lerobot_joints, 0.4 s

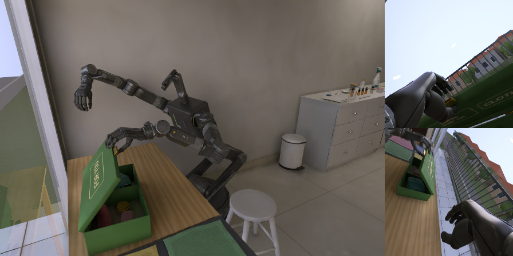R joints 143 13 -108 28 -46 83 151, 694 -132 1074, 0 0 -100, 68 74 0, 28, tips 15 26 124, 21 68 126, 4 68 125, -13 69 122, -28 71 109. L joints 89 60 -45 96 45 -39 32, 724 348 1007, 76 -9 -65, -64 8 -76, 38, tips 15 -20 124, 21 -73 126, 4 -74 125, -13 -74 122, -27 -76 109. Torso joints 97. Base. Camera 978 1249 1419, -56 -75 -35, -80 60 -1
{"right_j1.pos": 143.2, "right_j2.pos": 12.6, "right_j3.pos": -108.1, "right_j4.pos": 28.0, "right_j5.pos": -46.2, "right_j6.pos": 83.3, "right_j7.pos": 151.5, "right_grip.pos": 29, "right_thumb_x.pos": 14.8, "right_thumb_y.pos": 25.6, "right_thumb_z.pos": 124.1, "right_index_x.pos": 20.9, "right_index_y.pos": 68.1, "right_index_z.pos": 125.6, "right_middle_x.pos": 4.2, "right_middle_y.pos": 68.4, "right_middle_z.pos": 125.5, "right_ring_x.pos": -12.6, "right_ring_y.pos": 68.6, "right_ring_z.pos": 121.6, "right_little_x.pos": -27.9, "right_little_y.pos": 70.6, "right_little_z.pos": 109.0, "left_j1.pos": 89.4, "left_j2.pos": 60.3, "left_j3.pos": -44.5, "left_j4.pos": 95.6, "left_j5.pos": 45.2, "left_j6.pos": -39.4, "left_j7.pos": 31.8, "left_grip.pos": 40, "left_thumb_x.pos": 14.6, "left_thumb_y.pos": -20.0, "left_thumb_z.pos": 124.4, "left_index_x.pos": 21.1, "left_index_y.pos": -72.9, "left_index_z.pos": 125.8, "left_middle_x.pos": 3.9, "left_middle_y.pos": -73.5, "left_middle_z.pos": 125.3, "left_ring_x.pos": -12.5, "left_ring_y.pos": -74.1, "left_ring_z.pos": 121.8, "left_little_x.pos": -27.4, "left_little_y.pos": -75.7, "left_little_z.pos": 109.3, "t1.pos": 97.4, "forward.pos": 0.0, "left.pos": 0.0, "turn_left.pos": 0.0}

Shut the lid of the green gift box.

{"right_j1.pos": 143.1, "right_j2.pos": 12.6, "right_j3.pos": -108.1, "right_j4.pos": 27.9, "right_j5.pos": -46.2, "right_j6.pos": 83.3, "right_j7.pos": 151.4, "right_grip.pos": 29, "right_thumb_x.pos": 14.9, "right_thumb_y.pos": 25.3, "right_thumb_z.pos": 124.2, "right_index_x.pos": 20.9, "right_index_y.pos": 68.0, "right_index_z.pos": 125.6, "right_middle_x.pos": 4.2, "right_middle_y.pos": 68.4, "right_middle_z.pos": 125.5, "right_ring_x.pos": -12.6, "right_ring_y.pos": 69.0, "right_ring_z.pos": 121.6, "right_little_x.pos": -27.8, "right_little_y.pos": 70.8, "right_little_z.pos": 109.0, "left_j1.pos": 72.3, "left_j2.pos": 70.4, "left_j3.pos": -37.4, "left_j4.pos": 104.1, "left_j5.pos": 34.7, "left_j6.pos": -27.5, "left_j7.pos": 44.7, "left_grip.pos": 39, "left_thumb_x.pos": 14.7, "left_thumb_y.pos": -20.3, "left_thumb_z.pos": 124.4, "left_index_x.pos": 21.1, "left_index_y.pos": -73.0, "left_index_z.pos": 125.8, "left_middle_x.pos": 3.9, "left_middle_y.pos": -73.0, "left_middle_z.pos": 125.2, "left_ring_x.pos": -12.5, "left_ring_y.pos": -74.1, "left_ring_z.pos": 121.7, "left_little_x.pos": -27.4, "left_little_y.pos": -75.9, "left_little_z.pos": 109.3, "t1.pos": 97.4, "forward.pos": 0.1, "left.pos": 0.0, "turn_left.pos": 0.0}
